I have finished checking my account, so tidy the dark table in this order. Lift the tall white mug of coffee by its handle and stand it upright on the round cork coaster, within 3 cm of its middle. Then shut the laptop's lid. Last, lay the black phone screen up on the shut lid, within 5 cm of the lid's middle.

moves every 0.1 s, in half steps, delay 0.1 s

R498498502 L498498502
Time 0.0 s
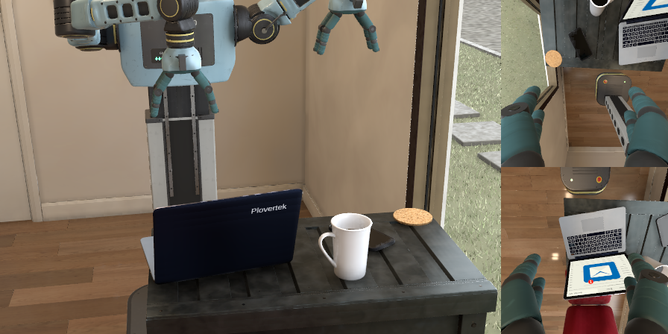C520 R461596609500600500599500515111t519434631i519566631m481566631r481434631e396552649 L555573651500600500401500485112t519566631i519434631m481434631r481566631e561531727

L498500500498498500500
L496504494494492504500
L494510484486480514500
L491516470477462525500
L489520454469444539500e523534517
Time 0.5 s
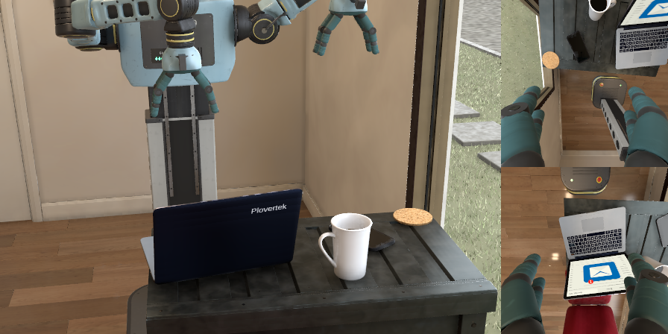C520 R461596609500600500599500515111t519434631i519566631m481566631r481434631e396552649 L554574649495600496403495478112t519566631i519434631m481434631r481566631e561532727

L484520438462426555500e527544523
L482514423458410573500e531556527
R496500502 L483502408459396593500e535572529
L491488398464384615500e537588527
L503474394468376637500e537604525
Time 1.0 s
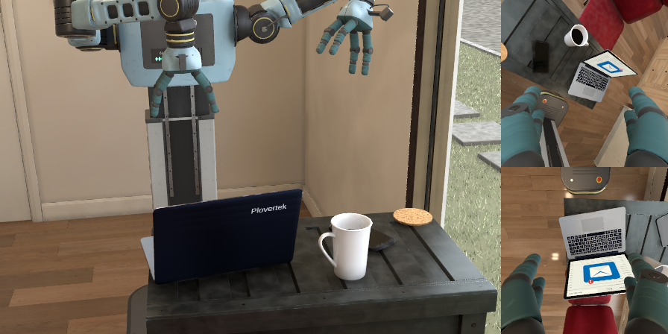C520 R461596609500600500599500515111t519434631i519566631m481566631r481434631e396552649 L551577633465583457445444437112t519566631i519434631m481434631r481566631e567541732

L519462393477376661500e531612523
L539456399482380683500e524622515
L561460408488390702500e516628501
L580476419491400716500e508632490
L590504433491414726500e497634480
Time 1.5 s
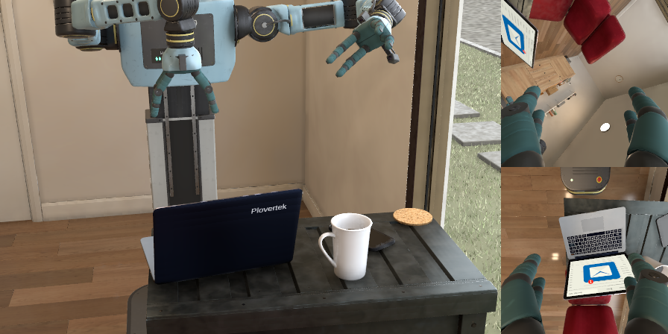C520 R461596609500600500599500515111t519434631i519566631m481566631r481434631e396552649 L558568610461518410580458457112t519566631i519434631m481434631r481566631e573564736

L588536447489426728500e487632470
L579568460485434725500e477628461
L557596470483442715500e469618455
L529618481480446701500e462606449
L502630488480450683500e458594447
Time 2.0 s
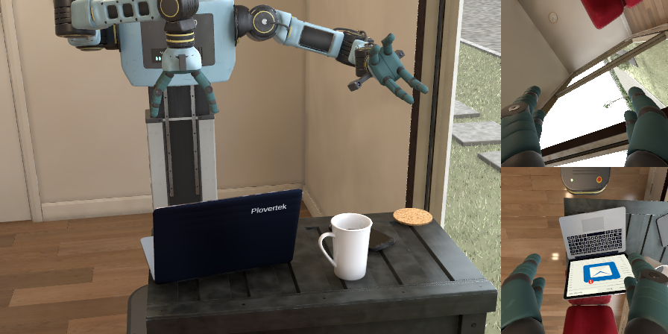C520 R461596609500600500599500515111t519434631i519566631m481566631r481434631e396552649 L577578599518488402543590497112t519566631i519434631m481434631r481566631e571590730

L476630495481452663500e458578445
L458620499484456639500e458566447
L446604504488460616500e461552453
L444584506491466590500e465540459
L450564508494474568500e473528467
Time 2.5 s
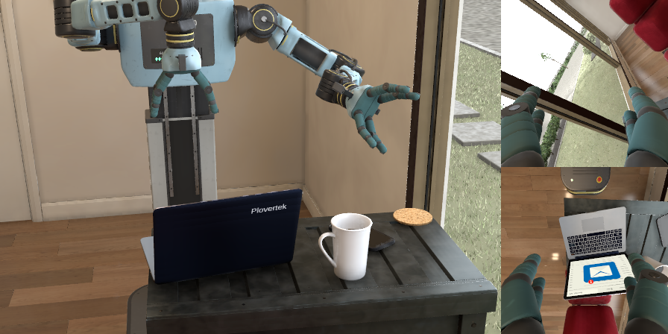C520 R461596609500600500599500515111t519434631i519566631m481566631r481434631e396552649 L572605598550515415443580481112t519566631i519434631m481434631r481566631e563606720

L464542507497482544500e481520477
L478522507499490524500e490510486
Le494504492
L496500502
hold
